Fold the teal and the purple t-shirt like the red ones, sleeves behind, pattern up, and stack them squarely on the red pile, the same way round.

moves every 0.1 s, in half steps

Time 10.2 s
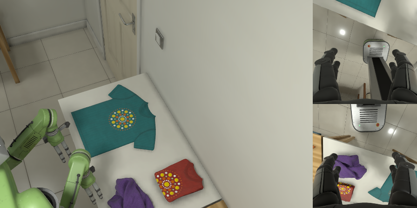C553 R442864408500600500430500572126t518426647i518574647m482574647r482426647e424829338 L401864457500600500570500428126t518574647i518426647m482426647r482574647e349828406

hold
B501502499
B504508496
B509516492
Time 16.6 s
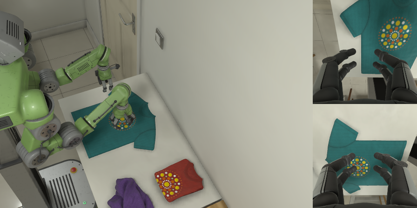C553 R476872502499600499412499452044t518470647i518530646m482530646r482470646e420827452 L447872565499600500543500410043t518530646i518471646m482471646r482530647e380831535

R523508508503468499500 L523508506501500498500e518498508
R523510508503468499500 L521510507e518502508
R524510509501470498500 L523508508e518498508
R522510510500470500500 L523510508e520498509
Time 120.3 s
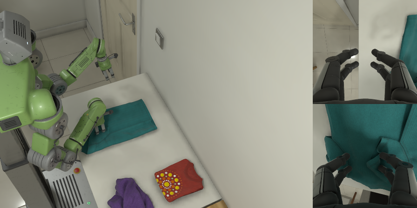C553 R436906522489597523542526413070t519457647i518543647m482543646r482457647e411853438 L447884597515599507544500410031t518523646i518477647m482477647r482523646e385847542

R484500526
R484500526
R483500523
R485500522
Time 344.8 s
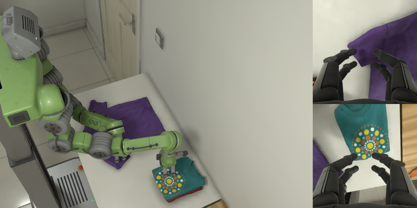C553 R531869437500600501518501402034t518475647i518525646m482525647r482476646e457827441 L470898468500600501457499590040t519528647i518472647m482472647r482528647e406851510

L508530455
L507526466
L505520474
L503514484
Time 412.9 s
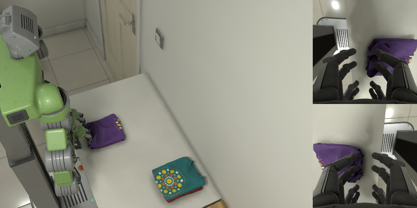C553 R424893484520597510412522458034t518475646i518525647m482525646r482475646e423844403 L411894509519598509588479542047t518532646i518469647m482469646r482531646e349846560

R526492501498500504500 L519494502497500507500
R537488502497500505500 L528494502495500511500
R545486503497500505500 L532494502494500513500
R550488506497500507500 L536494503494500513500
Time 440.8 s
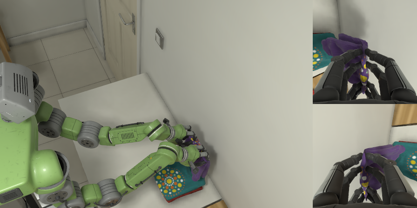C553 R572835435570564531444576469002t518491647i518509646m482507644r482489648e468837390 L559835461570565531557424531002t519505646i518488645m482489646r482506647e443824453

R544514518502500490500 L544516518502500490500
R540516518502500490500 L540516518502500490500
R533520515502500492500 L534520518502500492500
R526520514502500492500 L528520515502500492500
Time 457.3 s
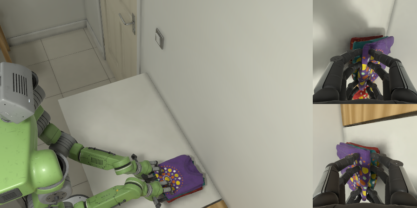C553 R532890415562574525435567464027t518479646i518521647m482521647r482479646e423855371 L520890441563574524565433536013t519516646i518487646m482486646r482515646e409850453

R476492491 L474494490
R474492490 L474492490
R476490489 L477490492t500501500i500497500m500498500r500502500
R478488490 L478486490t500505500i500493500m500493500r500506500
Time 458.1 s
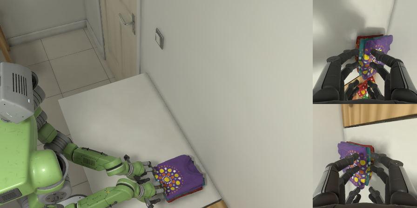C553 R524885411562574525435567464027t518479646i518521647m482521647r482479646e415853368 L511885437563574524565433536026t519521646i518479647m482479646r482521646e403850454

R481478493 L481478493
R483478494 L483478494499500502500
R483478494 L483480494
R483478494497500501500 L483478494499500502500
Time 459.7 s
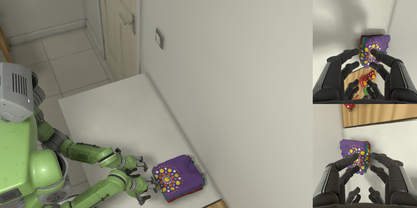C553 R513869408556580520429559461027t518479646i518521647m482521647r482479646e413850367 L500869434556581520571441539026t519521646i518479647m482479646r482521646e401847454

hold
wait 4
L500500500
hold
hold
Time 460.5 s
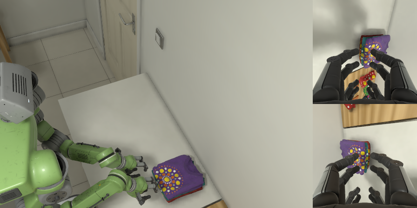C553 R513869408556580520429559461027t518479646i518521647m482521647r482479646e413849367 L500869434555581520571441539026t519521646i518479647m482479646r482521646e401847454

R496498500499500502500t500499500i500502500m500502500r500499500 L495498502t500502500i500499499m500499500r500502500
R493498501t500493500i500507500m500507500r500493500 L489496506499500502500t500507500i500493499m500493500r500507500
R487496505500500504500t500488500i500513500m500513500r500488500 L481494513498500504500t500513500i500488500m500488500r500512500
R480492504499500506500t500484500i500516500m500516500r500484500 L473492521499500506500t500516500i500483500m500484500r500516500
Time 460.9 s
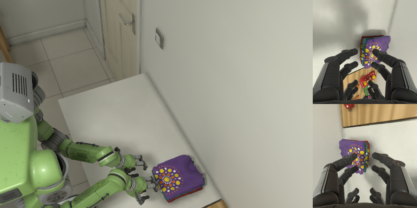C553 R512869409554581520428558461039t518472646i518527647m482527647r482473646e414849367 L498868436554581520572442539038t519528647i518473646m482473646r482527646e400847454

R473490505498500508500t500483500i500518500m500518500r500482500 L463492527498500508500t500517500i500482500m500482500r500518500
R468488507498502510500t500485500i500516500m500516500r500484500 L456490533498502510500t500515500i500484500m500484500r500516500
R465488508497502512500i500510500 L452488537497502512500r500511500
R465486508497500512500 L450486541497500512500
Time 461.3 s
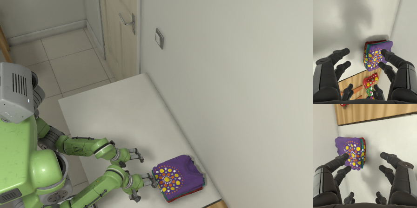C553 R505867410549585518424552461077t518453647i518546647m482546647r482454647e414848366 L490867442549585518576448539077t519547647i518454647m482454646r482546646e395846458

R465486508497500512500 L450486541497500512500
R464488507497500512500 L448488540497500512500
R464488507496500514500 L448488540498500514500
R465488508496500514500 L449488538498500514500
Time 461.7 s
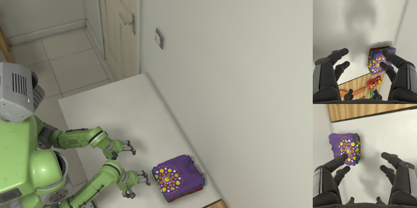C553 R498864411541590516420544460079t518452647i518547647m482548647r482452647e415845366 L479864451541590515580456540079t519548647i518453646m482452646r482548646e388844461

R465488508497500512500 L449488538499500513500
R465488508497500512500 L449488538499500513500
R464488507497500512500 L448488540499498513500
R464488507497500512500 L450488541497498512500
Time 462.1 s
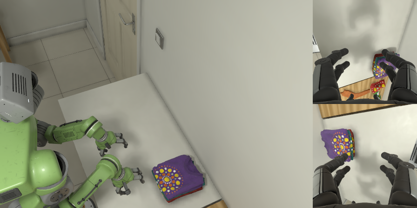C553 R491862413533593514416536459079t518452646i518547647m482548647r482452647e416842365 L468862459533593514584464541079t519548647i518453646m482452646r482548646e381841463

R466488506497500512500 L452490537497500512500
R471488506497500512500 L455490534497500512500
R473490505498500510500 L462492529499500511500
R479492503498500508500 L469492523500500509500
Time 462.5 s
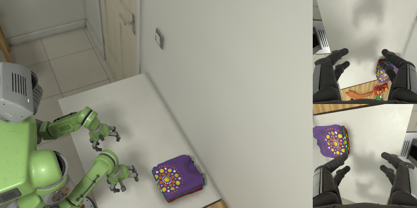C553 R484859414526596512414529458079t518452646i518547647m482548647r482452647e417839365 L459860466526596511586472542079t519548647i518453646m482452646r482548646e376837462

R486496502 L479494517
R492498503499500502500 L489498510
L494500504499500502500
R498500499499500502500 L497500501
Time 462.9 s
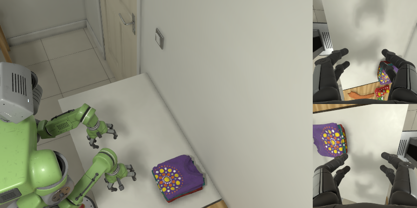C553 R482859415524596511413527458079t518452646i518547647m482548647r482452647e417837364 L456859469524597511587474542079t519548647i518453646m482452646r482548646e374836462

hold
hold
hold
hold
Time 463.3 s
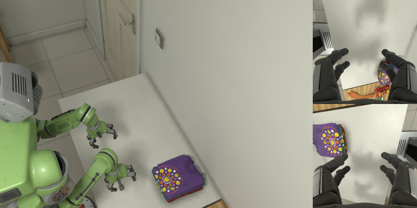C553 R482859415523597511413526458079t518452646i518547647m482548647r482452647e417837364 L456859469523597511587474542079t519548647i518453646m482452646r482548646e374835462

hold
hold
hold
hold
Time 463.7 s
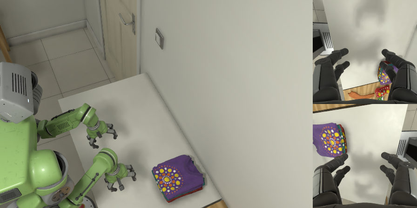C553 R482859415523597511413526458079t518452646i518547647m482548647r482452647e417837364 L456859469523597511587474542079t519548647i518453646m482452646r482548646e374835462

done
